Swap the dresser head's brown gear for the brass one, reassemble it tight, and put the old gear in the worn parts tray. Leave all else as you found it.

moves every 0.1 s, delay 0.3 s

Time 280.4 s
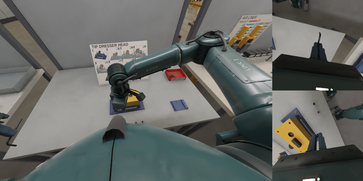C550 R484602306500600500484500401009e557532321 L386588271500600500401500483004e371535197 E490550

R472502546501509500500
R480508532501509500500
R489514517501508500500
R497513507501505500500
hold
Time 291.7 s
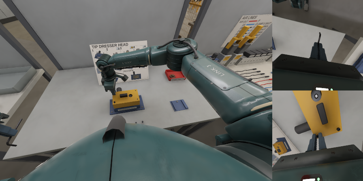C550 R467611336500600500505500400009e537537318 L387588271500600500401500483004e371535197 E490550

R500500500500472500500
R500500500500452500500
R500500501500442500500
R500500501501439500500
R500500500501438500500
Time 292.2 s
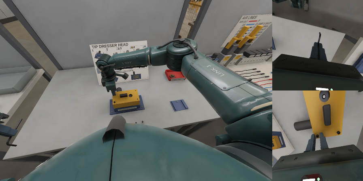C550 R467611336500600500523500403016e537537318 L387588271500600500401500483004e371535197 E490550

R500500499500438500500
R500500500500438500500
R500500500500439500500
R500500500500439500500
R500499500501438500500
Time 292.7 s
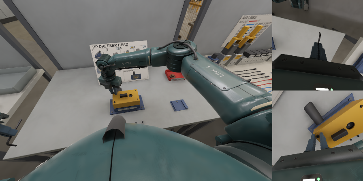C550 R467611336500600500599500487016e538538318 L387588271500600500401500483004e371535197 E490550

R500499500501438500500
R500500500500438500500
R500500500500439500500
R500500500500439500500
R500499500500439500500
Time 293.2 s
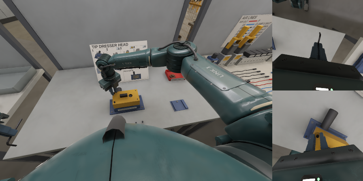C550 R467611336500600500564500577016e538539318 L387588271500600500401500483004e371535197 E490550

R500500500500439500500
R500500500500438501500
R500500500500439500500
R500500500501438500500
R500500500501438500500
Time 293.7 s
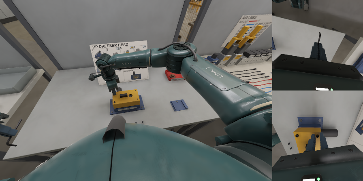C550 R467611336500600500460500592016e538540318 L387588271500600500401500483004e371535197 E490550

R500500500500439500500
R500500500500439500500
R500500500500438500500
R500500500500438500500
R500499500501439500500
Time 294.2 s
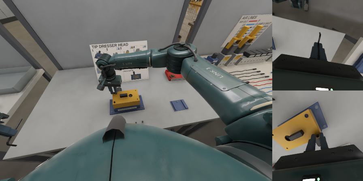C550 R467611336500600500400500493016e538540318 L387588271500600500401500483004e371535197 E490550

R500499500501443500484
R500500500500463500500
hold
R500500500500498500500
R500500500500504500500
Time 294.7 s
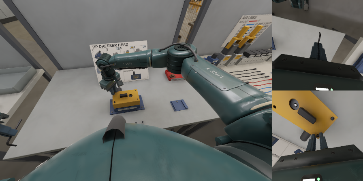C550 R467610336500600500457500410010e539540319 L387588271500600500401500483004e371535197 E490550

R500501500500525500500
R500501500500548500500e500496500
R500501500500559500500
R500501500499561500500
R500501500499562500500
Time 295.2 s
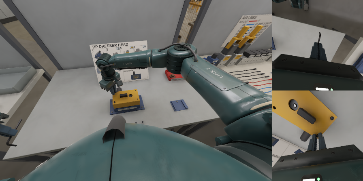C550 R467610336500600500441500419009e539540319 L387588271500600500401500483004e371535197 E490550

R500501500499562500500
R500501500500562500500
R500501500500562500500
R500501500499562500500
R500501500499562500500
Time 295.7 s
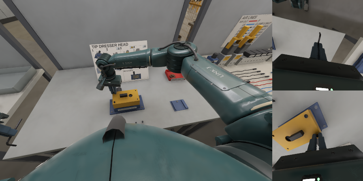C550 R467610336500600500400500506009e538539319 L387588271500600500401500483004e371535197 E490550

R500501500500561500500
R500501500500562500500
R500501500500562500500
R500501500500562500500
R500501500499562500500e498496500
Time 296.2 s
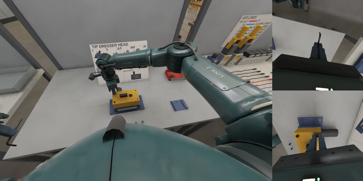C550 R467610336500600500473500596009e538539319 L387588271500600500401500483004e371535197 E490550

R500501500499562500500
R500501501500561500500
R500501501500562500500
R500501501500562500500
R500501501500562500500
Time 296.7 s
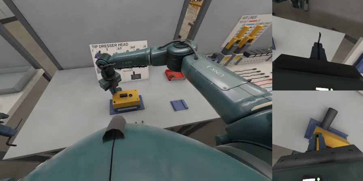C550 R467610336500600500567500574009e538538319 L387588271500600500401500483004e371535197 E490550

R500501501500562500500
R500501501500562500500
R500501501500562500500
R500501501499562500500
R500501501499562500500
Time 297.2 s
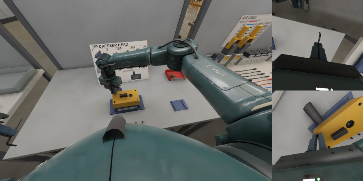C550 R467610336500600500592500461009e538537319 L387588271500600500401500483004e371535197 E490550

R500501500500558500500
R500501500500537500500
R500501500500515500500
hold
hold
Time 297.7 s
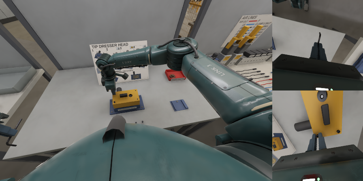C550 R467610336500600500511500401009e538536318 L387588271500600500401500483004e371535197 E490550

R500501500500498500510
R500501500500492500507
R500501500500472500500
R500499500500451500500
R500499501500441500500
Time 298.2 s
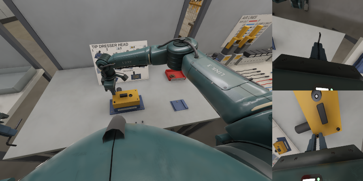C550 R467611336500600500507500400016e537536318 L387588271500600500401500483004e371535197 E490550

R500500501500439500500
R500500500501438500500
R500500500501438500500
R500500500500439500500
R500500500500438500500
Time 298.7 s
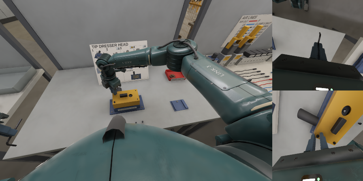C550 R467611336500600499576500435016e538537318 L387588271500600500401500483004e371535197 E490550

R500500500500438500500
R500500500501439500500
R500500500501439500500
R500500500500438500500
R500500500500438500500
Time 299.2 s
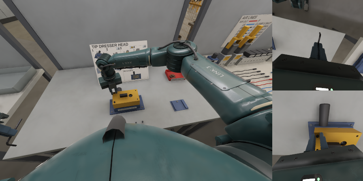C550 R467610336500600500586500551016e538538318 L387588271500600500401500483004e371535197 E490550

R500500500500439500500
R500500500500439500500
R500500500500438500500
R500499500500438500500
R500499500500438500500
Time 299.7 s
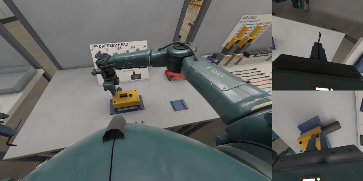C550 R467611336500600500492500600016e538539318 L387588271500600500401500483004e371535197 E490550

R500500500500439500500
R500500500500439500500
R500500500500438500500
R500500500500438500500
R500500500500438500500
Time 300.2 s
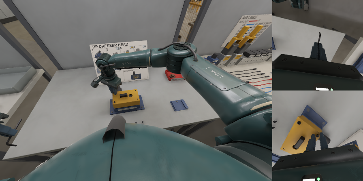C550 R467610336500600500412500547016e538540318 L387588271500600500401500483004e371535197 E490550

R500500500501438500500
R500500500501439500500
R500500500500443500485
R500500500500463500500
hold
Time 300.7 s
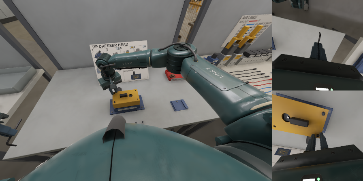C550 R467610336500600500420500440016e538540318 L387588271500600500401500483004e371535197 E490550

R500500500500498500500
R500500500500504500500
R500500500500525500500e500497500
R500500500499548500500
R500501500499560500500
